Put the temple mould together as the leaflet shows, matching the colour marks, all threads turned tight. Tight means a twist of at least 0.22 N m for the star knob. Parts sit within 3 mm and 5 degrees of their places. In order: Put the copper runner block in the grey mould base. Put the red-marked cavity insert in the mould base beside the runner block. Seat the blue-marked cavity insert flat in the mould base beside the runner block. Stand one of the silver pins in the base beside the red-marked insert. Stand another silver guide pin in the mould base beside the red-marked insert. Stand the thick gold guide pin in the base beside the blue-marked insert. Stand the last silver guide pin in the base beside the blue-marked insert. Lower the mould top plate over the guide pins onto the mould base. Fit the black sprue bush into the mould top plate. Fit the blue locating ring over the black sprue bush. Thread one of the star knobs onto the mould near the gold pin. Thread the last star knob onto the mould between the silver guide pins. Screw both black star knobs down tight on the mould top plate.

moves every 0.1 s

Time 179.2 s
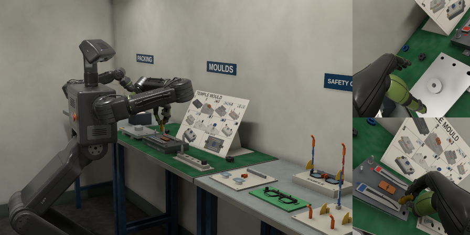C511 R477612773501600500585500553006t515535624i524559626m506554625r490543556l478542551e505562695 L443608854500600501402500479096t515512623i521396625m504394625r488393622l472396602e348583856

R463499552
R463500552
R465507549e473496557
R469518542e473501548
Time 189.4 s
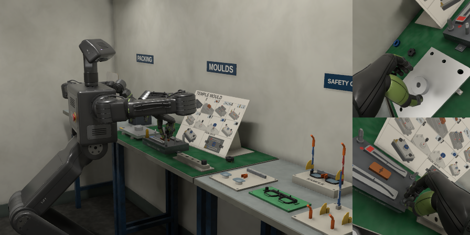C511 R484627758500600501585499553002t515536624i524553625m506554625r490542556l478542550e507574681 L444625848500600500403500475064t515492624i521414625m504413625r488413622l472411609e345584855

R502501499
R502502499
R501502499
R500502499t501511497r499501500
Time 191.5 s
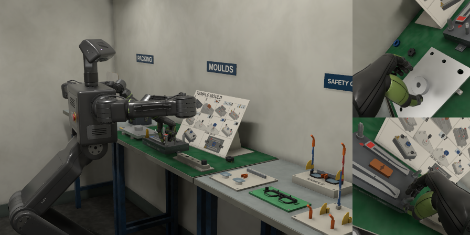C511 R485632758500600501585499553025t514526624i524566625m505566625r490542559l478540553e508577681 L444625848500600500403500475064t515492624i521414625m504413625r488413622l472411609e345584855

Rt501500500i500502500r500500504l501499502
Rr500500504l501498503
R500498499t500501500i500499500r500500502l501499503 L500501499
R500488499r500500502 L499510501500499499500
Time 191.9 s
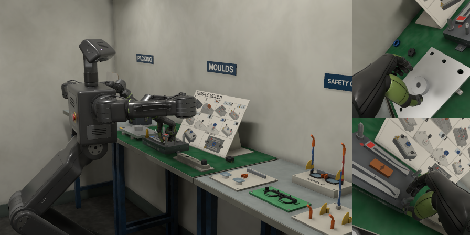C511 R485632758500600501585499553027t515526624i524568625m506567625r490541563l479539557e508576681 L444626848500600500403500475064t515492624i521414625m504413625r488413622l472411609e345584855

R502479496t500499500i500501500m500501500r500500502 L497519502
R512480481t500499500i500501500 L497521501
R523487464t500498500i500502500m500502500r500499501l500501501e490493446 L499518499t500494500i500506500m500506500r500506500l500503500
R530493454i500501500 L501509498t500488500i500512500m500512500r500512500l500510500
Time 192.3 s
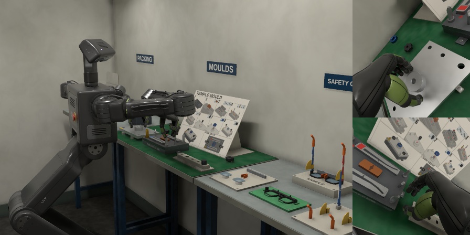C511 R490624751501600501585499553028t515525624i524569625m507568625r490541565l479539559e505572668 L443635849501600500403501474062t515492624i521415625m504414625r488414622l473412610e344584854

R533497451t500498500i500501500m500502500r500499501 L501502498t500488500i500512500m500512500r500512500l500510500
R533499451499500500500i500501500 Lt500489500i500512500m500512500r500512500l500509499
R533500451t500498500i500502500m500502500 Lt500502500i500501500m500502500r500505500l500506500
R533500451 Lt501485498i500508499m500503499
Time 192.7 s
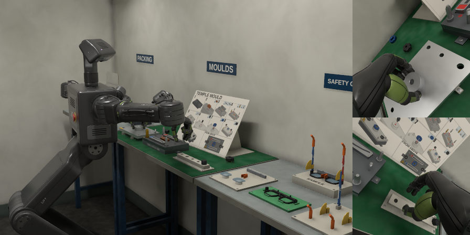C511 R505624729501600501585499553032t515523624i524570625m507570625r490540566l479539560e493576639 L444635849501600500403501474044t515484625i521424626m504424626r488429622l473424609e344584854

R533499451500500501500t500498500i500502500m500502500 Lt503468491i499516496m500507497
R533499451 Lt504456484i499523494m500511497
R533501452499500500500t500498500i500502500m500502500 Lt504459484i499524493m500512496
R532505454i500501500 Lt505458483i499528492m501516495r500503500l500503500
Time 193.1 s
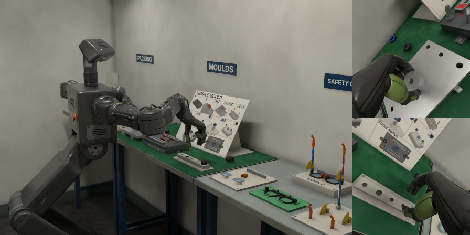C511 R520624708500600501585500553036t515522624i524572625m507572625r490540566l479539560e476580621 L443635849501600500403501474041t515479624i521423625m504423625r488428622l473426610e344584854

R528509460i500501500
R517516475
R507521491
R502514499
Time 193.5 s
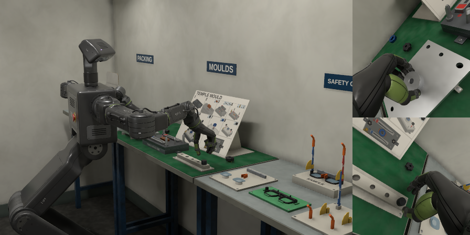C511 R528630696500600500585500553037t515521624i524573625m507573625r490540566l479539560e469581617 L443635849501600501403501474041t515479624i522424625m504423625r488431622l472429610e344584854

hold
hold
hold
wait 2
R501500501
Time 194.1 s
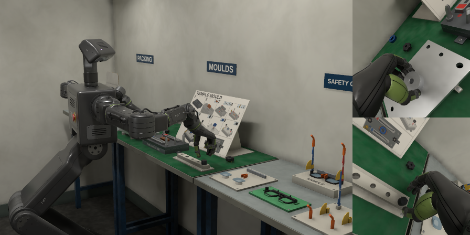C511 R528631696501600500585500553037t515521624i524573625m507573625r490540566l479539560e469581617 L443635849501600501403501474041t515479624i522424625m504423625r488431622l472429610e344584854

hold
hold
hold
L502489497
L505478493
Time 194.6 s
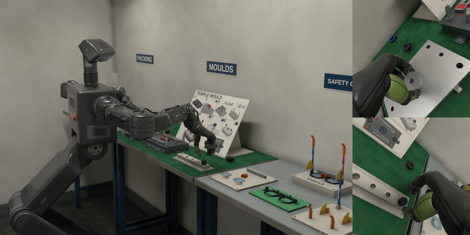C511 R528632697500600500585500553037t515521624i524573625m507573625r490540566l479539560e469581617 L443635849500600500403500474041t515479624i522424626m504423625r488431622l472429610e344584854

L511465485500501499500
L515453476
L518453470
L519461467
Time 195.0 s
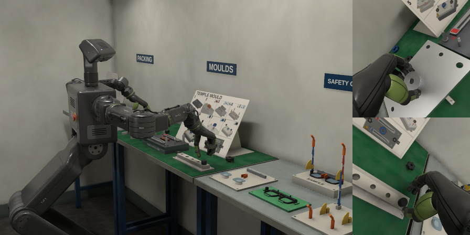C511 R529632697500600500585500553037t515521624i524573625m507573625r490540566l479539560e469581617 L449619840501600500403501475041t515479624i522424626m504423625r488431622l472429610e353581859

L521472464
L524480461500500500500e550481513
L525489459e555480509
L524494459e556481504
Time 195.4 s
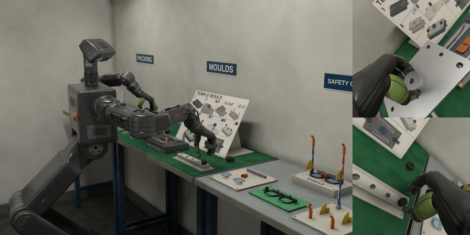C511 R529632697500600500585500553037t515521624i524573625m507573625r490540566l479539560e469581617 L458612825500600500403500475041t515479624i522424626m504423625r488431622l472429610e375574864

L524496459e558483499
L523496461e557484494
L518498468500501500500e546489492
L512500477e532494493
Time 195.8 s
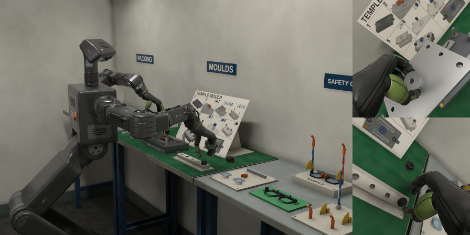C511 R529632697500600500585500553037t515521624i524573625m507573625r490540566l479539560e469581617 L469613808500600500403500476041t516479624i522424626m504423625r488431622l472429610e399568862

L505499489e515496496
L500496498e503498499
Le499499500
hold
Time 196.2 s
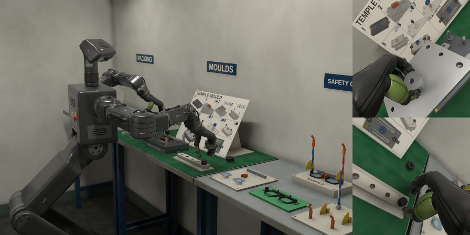C511 R529632697500600500585500553037t515521624i524573625m507573625r490540566l479539560e469581617 L472614803500600500403500476041t516479624i522424626m504423625r488431622l472429610e403568861

L500495499
L506495489
L513494479
L519494468e542490482
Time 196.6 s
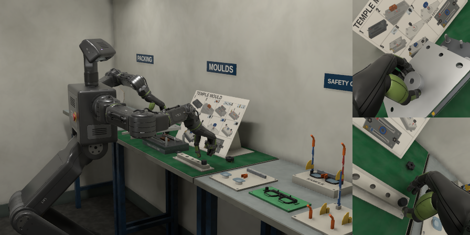C511 R529632697500600500585500553037t515521624i524573625m507573625r490540566l479539560e469581617 L475614799500600499403500476041t516479624i522424626m504423625r488431622l472429610e410567859

L522495464500499499500e546488476
L518498469e537492479
L512500479e525497484
L504499491e512499491
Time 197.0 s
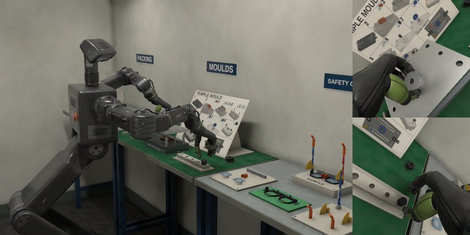C511 R529632696500600500585500553037t515521624i524573625m507573625r490540566l479539560e469581617 L483616785500600500403500476041t516479624i522424626m504423625r488431622l472429610e427564850

Lt503459483m501517495e502497497
L498494501
hold
hold
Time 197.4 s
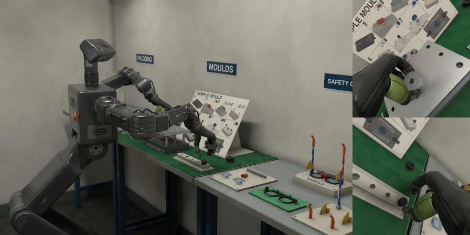C511 R529632697500600500585500553037t515521624i524573625m507573625r490540566l479539560e469581617 L483616785500600499403500475041t515479624i522424626m504423626r488431622l472429610e427564850

hold
L498495501
L497495502
L498494502
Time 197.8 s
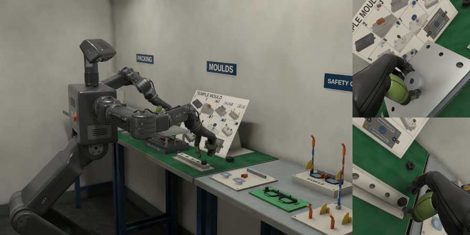C511 R529632697500600500585500553037t515521624i524573625m507573625r490540566l479539560e469581617 L483616785500600499403500475041t515479624i522424626m504423626r488431622l472429610e427564850

hold
L499494500
hold
L498496499501500500500
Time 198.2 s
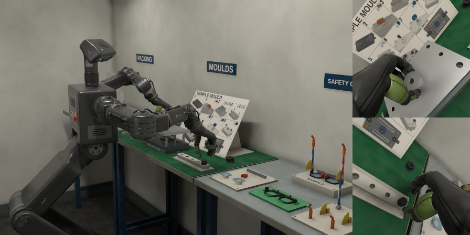C511 R529632697500600500585500553037t515521624i524573625m507573625r490540566l479539560e469581617 L483616785500600499403500475041t515479624i522424626m504423626r488431622l472429610e427564850

L498497498
L498498498
hold
L499497500
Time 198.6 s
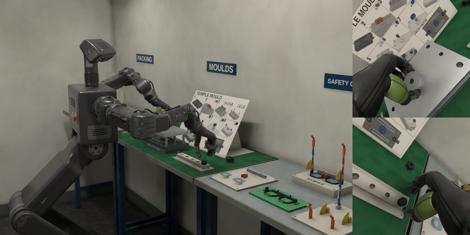C511 R529632696500600500585500553037t515521624i524573625m507573625r490540566l479539560e469581617 L483617785500600500403500475041t515479624i522424626m504423626r488431622l472429610e428564849

L499498500
L498499500
L498499500
L499500500
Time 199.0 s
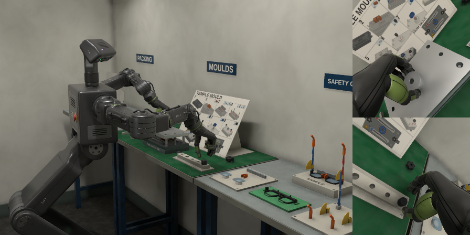C511 R529632697500600500585500553037t515521624i524573625m507573625r490540566l479539560e469581617 L483619785500600500403500475041t515479624i522424626m504423626r488431622l472429610e428565849

L499500500
L499500500
L498499500
L498499501
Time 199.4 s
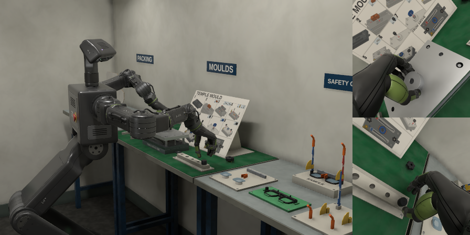C511 R529632697500600500585500553037t515521624i524573625m507573625r490540566l479539560e469581617 L483621784500600500403500475041t515479624i522424626m504423626r488431622l472429610e429567849

L499500501
L499500500
L499500500
L498499500
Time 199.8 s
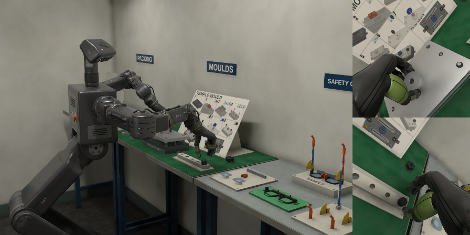C511 R529632697500600500585500553037t515521624i524573625m507573625r490540566l479539560e469581617 L483624785500600500403500475041t515479624i522424626m504423626r488431622l472429610e429568849

L498499500
L499499500
L499500500
L499500500
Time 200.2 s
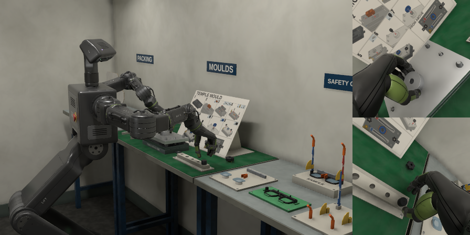C511 R529632697500600500585500553037t515521624i524573625m507573625r490540566l479539560e469581617 L483626785500600500403500475041t515479624i522424626m504423626r488431622l472429610e430570850

L498500501
L498499501
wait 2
L499495501500500500500
hold
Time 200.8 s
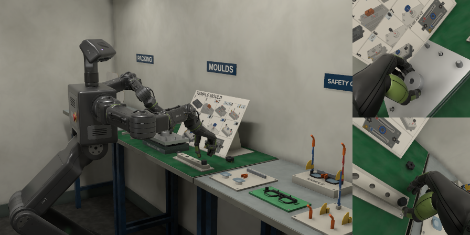C511 R529632696500600500585500553037t515521624i524573625m507573625r490540566l479539560e469581617 L483627785500600500403500475041t516479624i522424626m504423626r488431622l472429610e430570850

hold
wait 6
L499499500t501478494i498515497m501509498
Lt501500500i500501500m500501500
Lt500502500i500498500m500498500r500498500l500498500
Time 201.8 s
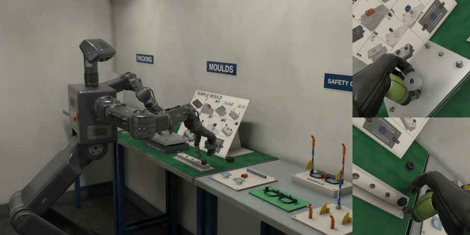C511 R529632696500600500585500553037t515521624i524573625m507573625r490540566l479539560e469581617 L484627785501600500403501475043t515481624i521423626m505423626r488431622l472429610e430571850

Lt500503500i501496500m500496500r500495500l500495500
Lt500512500i500490500m500490500r500486500l500486500
Lt500513500i500489500m500490500r500486500l501488500
Lt500508500i499496500m500496500
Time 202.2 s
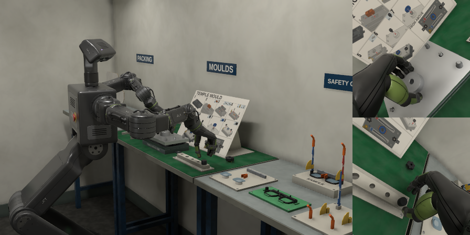C511 R529632696500600500585500553037t515521624i524573625m507573625r490540566l479539560e469581617 L484627785501600500403501475057t515488625i522416626m504416626r488422622l472420610e430570850

L498500501t500501500i499502500m500501500l500496499
R499503501 L497495503t500497500
R499512500 L495486505
R499517500 L491477514
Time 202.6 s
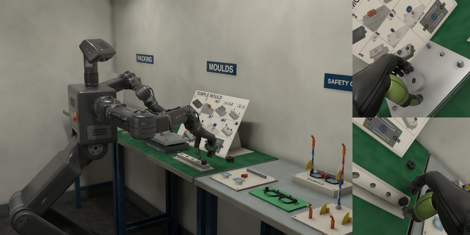C511 R529635697500600500585500553037t515521624i524573625m507573625r490540566l479539560e469582617 L483624786501600500403501475061t515491625i521416626m504415626r488416622l472413609e428569850

R499517500 L484470527
R499512501500500500500t500512500i500488500m500488500 L477470538
R499504501 L473475546500501500500
Rt500512500i500488500m500488500 L472483550e432504521
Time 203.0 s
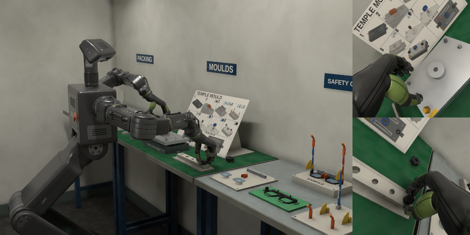C511 R529640697500600500585500553022t514528625i524565626m507565625r490540566l479539560e470582617 L474612801501600500403501476061t515491625i521416626m504415626r488416622l472413609e407567860

Rt501503499i499499499m500501499 L471490551500501501500
Rt502510496i499498498m499498497r500500497l500500498 L470495551
Rt502517494i499495497m499494496 L470498552500501500500
Rt502517494r500500497l501500497 L470500553500501500500
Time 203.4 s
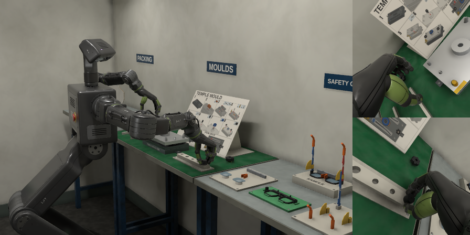C511 R529640697500600500585500553019t515530624i523563625m506565625r490540565l478539559e470582617 L462610821500600500403500477061t515491625i521416626m504415626r488416622l472413609e376574864

R500499500t502517495i499492498m500490497r500500497 L471500553
Rr500500497l501501498 L472500551500501501500
Rr500500497l501501498 L473501549
Rm499490496r500500497l500500498 L477502542
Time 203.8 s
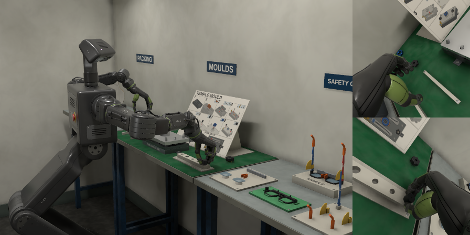C511 R529640696500600500585500553018t514531623i524563625m507565625r490540561l479540555e470582617 L448610846500600500402500478061t515491625i521416626m504415626r488416622l472413609e352581858

Rl500500498 L484504530
Rt502513496i499493498m499491496r500501497l500500498 L491504518e489508493
Rt502515496i499492498m500490496l500501498 L496502507
Rt502516495i499492497r500501498l500501498
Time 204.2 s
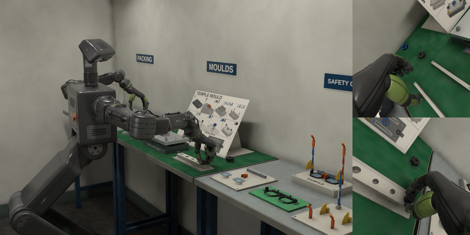C511 R528640697500600500585500553016t514531623i524563625m506562624r490541558l478540553e470582617 L442612855500600500402500478061t515491625i521416626m504415626r488416622l472413609e346584855

Rt502517495i498490497r500501498
Rt502518495r500501499l500501499
hold
Rr499502499 L501500500
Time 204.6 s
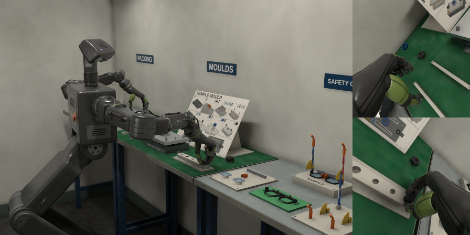C511 R528640697500600500585500553016t515531624i524563625m506562624r490542556l478542551e470582617 L442612855500600500402500478061t515491625i521416626m504415626r488416622l472413609e346584855

L502500500
L502500500
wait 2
Lm500501499
Lt500502500i500497500m500506498r500501500
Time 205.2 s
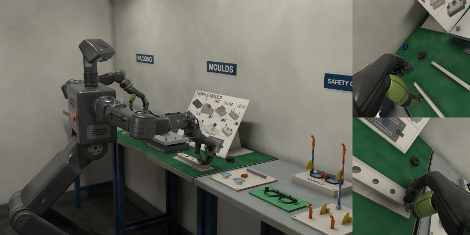C511 R528640697500600500585500553016t515531624i524563625m506562624r489543556l478542551e470582617 L443612855500600500402500478060t515491625i521416626m504415626r488416622l472413609e347584855

Rt501518494i499489497m500493498 Lt500508501i498490501m500522489r500516495l501507501
Lt500516500i496483499m501534472r501538477l504531495
Lt500518498i495483497m502533457r502541458l507548473
Lt500513497i496489497m503520465r503527455l505539454
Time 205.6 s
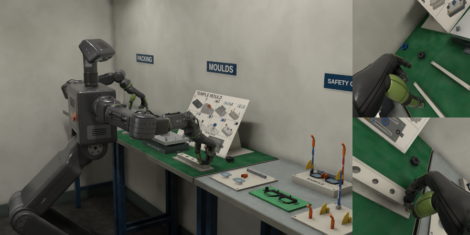C511 R528640696500600500585500553016t515531624i524563626m507562625r489543556l478542551e470582617 L443612855500600500402500478065t515505625i517400625m505450598r488452600l476445603e346584855

Lt500507498m501507478l503516458
Ll500501477
Lm500500495r500500497l500499495
Lt500496501i500504501r500499495l500500497
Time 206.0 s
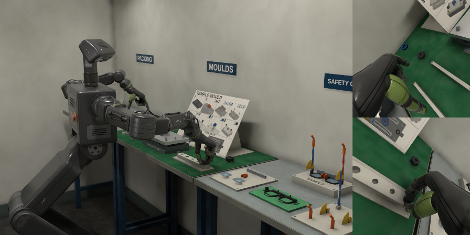C511 R528640696500600500585500553016t515531624i524562626m507562625r489543556l478542551e470582617 L443612855500600500402500478072t515512623i515395623m506457576r490461570l479462562e346584855

R500495501 L511502504500496500500t500482502i500519502
R500488501 L525505509500489500500
R497480507 L539508513500483500500t500486501i500514501
R492475516 L550509517500478500500t500496500
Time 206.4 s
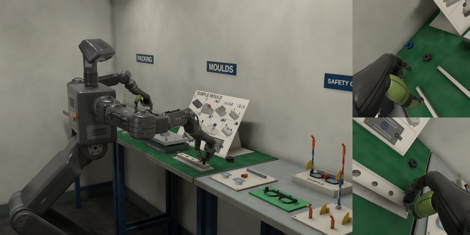C511 R528635698500600500585500553016t514531624i525562626m507562625r489543556l478542551e470582617 L453614859500600500407500464046t515496625i515413626m506457574r490460566l479461560e356580859

R486470528 L556511520500475500500t500495500i500503500
R482466537 L557512520501474499500t500495500i500504500m500500499
R478467544 L557512520501473499500t500500499i500500499m500500499e566490505
R475473548 L558511521501473500500t500497500i500504500e571489498
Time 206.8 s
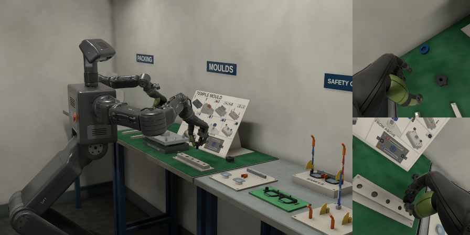C511 R520622713500600500585500553016t514531624i525562626m507562625r489543556l478542551e480579625 L477619868500600499427499431039t515491625i515417625m506456574r490460566l479461560e384576865

R474481551e539486540 L558511521501474500500t499500500i500499500m500500501
R472490552 L557511520502474500500t500499500m500500501
R472494553 L553514519502474499500
R472497552 L548519517501474499500
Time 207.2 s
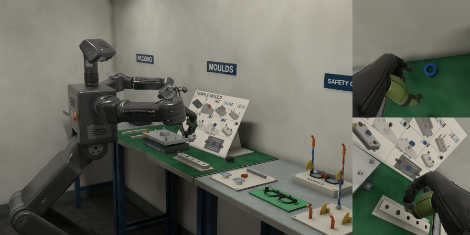C511 R508616736500600500585500553016t514531624i525562626m507562625r489543556l478542551e497574646 L503625877500600499459499409039t515491624i515416625m506457574r490460566l479461560e415575858

R471498552 L535522512501479499500
R471498554e521490567 L520524506501485499500
R470499555e514490570 L508517503501491499500
R470499555e507492570 L501506501
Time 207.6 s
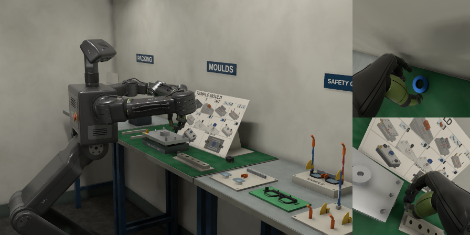C511 R497616756500600500585501553016t514531624i525562626m507562625r489543556l478542551e506570676 L513635880500600499481499402039t515491624i515416625m506457575r490460566l479461560e431580849

R470499553e501496567
R472500550e495497562
R477502541e492498550
R484504529
